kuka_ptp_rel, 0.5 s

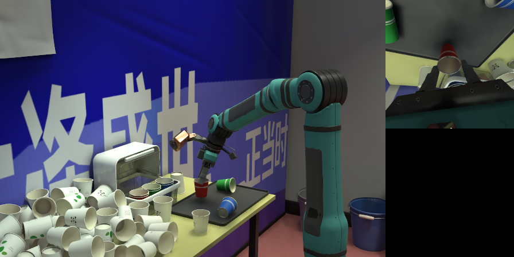R joints 34 0 116 21 55 -69, 592 -285 817, 31 14 -94, -41 91 1, 55. Camera -174 1451 1462, 41 -88 -23, -91 -42 0

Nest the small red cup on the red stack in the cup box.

PTP_REL {A1 -12.88, A2 -0.49, A3 -7.80, A4 -10.94, A5 7.44, A6 26.39}
GRIP(54.3)
